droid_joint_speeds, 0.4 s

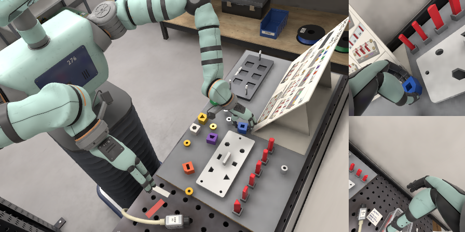R joints 119 59 -92 102 -119 83 -133, 525 -111 367, 0 0 -100, 100 0 0, 81, tips 13 -10 103, 18 89 104, 3 89 105. L joints 90 61 -121 98 54 -52 126, 533 316 36, 0 0 -100, -93 -38 0, 29, tips 13 -18 104, 18 -59 105, 3 -60 105. Torso joints 309. Base. Camera 823 -190 866, -51 38 -78, 75 64 -18

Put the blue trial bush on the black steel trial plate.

[0.00, 0.00, 0.00, 0.00, 0.00, 0.00, 0.00, 0.00, 0.000, 0.000, 0.000, 0.000, 0.000, 0.000, 0.000, 0.000, 0.000, 0.08, 0.06, 0.00, 0.07, 0.08, -0.04, -0.05, 0.82, 0.000, -0.003, 0.000, -0.002, 0.003, 0.000, 0.000, 0.006, 0.000, 0.000, 0.000, 0.000, 0.000]
